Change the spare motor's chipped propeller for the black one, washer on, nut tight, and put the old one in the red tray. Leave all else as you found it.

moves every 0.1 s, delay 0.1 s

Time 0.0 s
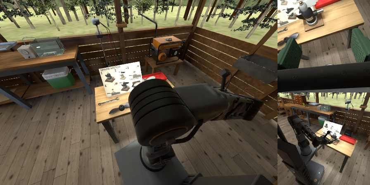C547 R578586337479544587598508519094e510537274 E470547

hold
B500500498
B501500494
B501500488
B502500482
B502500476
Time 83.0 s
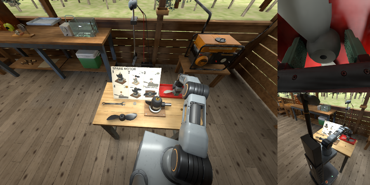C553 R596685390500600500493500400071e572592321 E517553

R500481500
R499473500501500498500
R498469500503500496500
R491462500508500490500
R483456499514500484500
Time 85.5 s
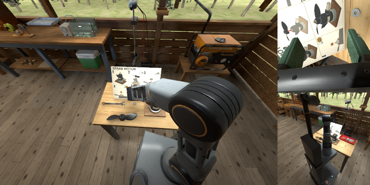C553 R496639350507583556493556418080e531540273 E517553

R457532467478499507500
R460536467476499506500
R463539468475499504500
R466541469476500501500
R471543473479500499500
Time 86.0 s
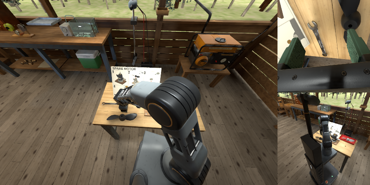C553 R475658333499598517490517402080e517549281 E517553

R476542477482500499500
R485534485489500500500
R492524493495500500500
R497513498
hold
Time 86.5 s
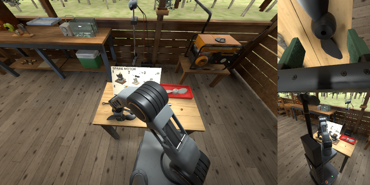C553 R468673326501600500490500400080e507559287 E517553

hold
hold
R501509500500500500493
R503519500500499500492
R503525500
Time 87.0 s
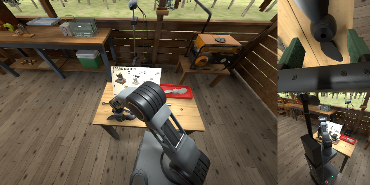C553 R469679326501600500491500400080e506561289 E517553

R501526500
R500521500
R500513500
R500506500
hold
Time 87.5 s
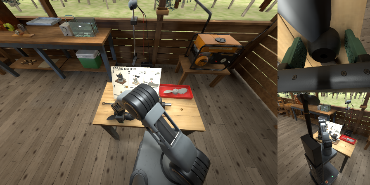C553 R469687326501600500491500400072e503567292 E517553

hold
hold
R501500500500499500460
R501500500500499500460
R500500500500500500460
hold
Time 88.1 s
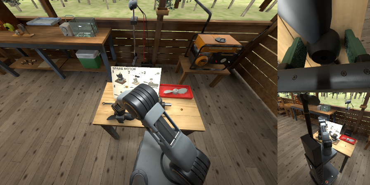C553 R469687326501600500492500400063e503567292 E517553

R500500500500500500460
R500500500500500500490
R500500500500500500490
R500500500500500500490
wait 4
R501490499
R503479499
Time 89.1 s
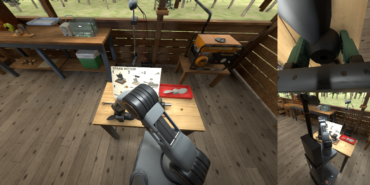C553 R469684325501600500492500400057e504566291 E517553

R510466497
R517457495
R523451495
R528449496500500500500
R532450499
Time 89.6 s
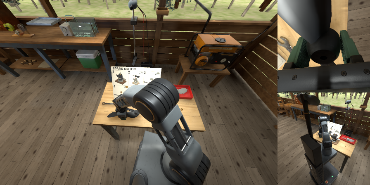C553 R479663323500600500492500400057e517550282 E517553

R535451501
R537454504
R539457507
R542460510
R545462513
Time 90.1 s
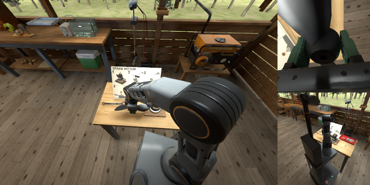C553 R499639326500600500491500400057e536538269 E517553

R547467517500499499500
R549471520
R550477523
R551483526
R548492527
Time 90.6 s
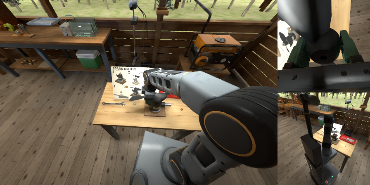C553 R525625336500600500492500400057e545536264 E517553

R542500526500499499500
R530507519
R518511512
R508508506501500500500
hold
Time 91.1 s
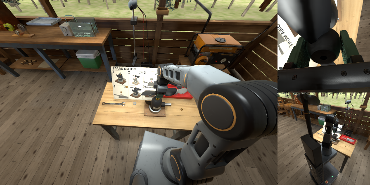C553 R539628344500600500493500400057e547537270 E517553

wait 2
R500500500
R500502500
R499504500
R499505500
R500505500
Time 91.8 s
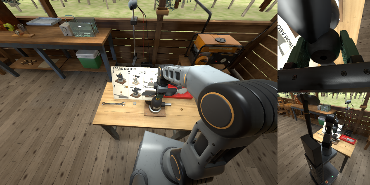C553 R538629344500600500493500400057e547537271 E517553

R500505500
R500505500
R500505500
R500505500
R500505500
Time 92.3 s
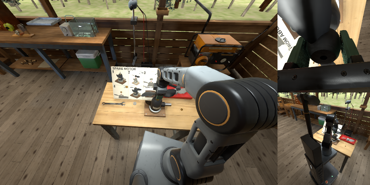C553 R538632344500600500493500400057e547538272 E517553

R500506500
R500505500
R500505500
R500505500
R500505500
